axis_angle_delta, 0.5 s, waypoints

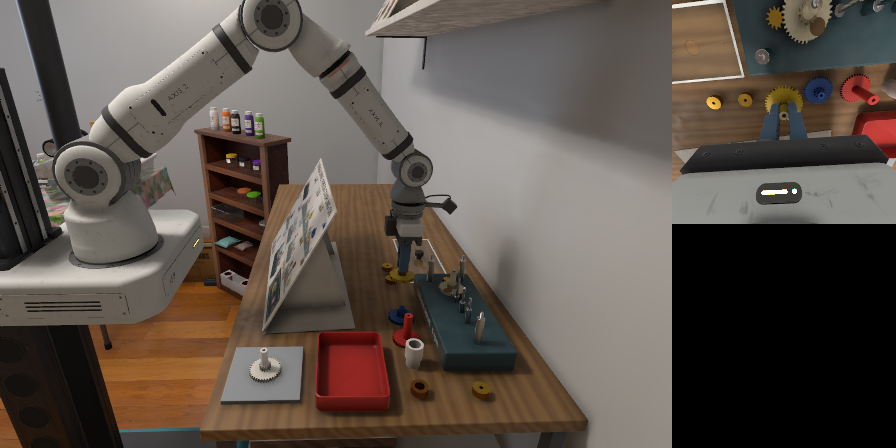R 639 66 896, 0 0 -100, -2 -100 0, 11. Base. Camera 458 -706 1324, 4 92 -39, 100 -4 1

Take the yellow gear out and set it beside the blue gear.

position: -0.7 0.6 -6.5; rotation: 0.94 0.25 0.24 0.3; gripper: 0.0
base: 0.0 0.0 0.0
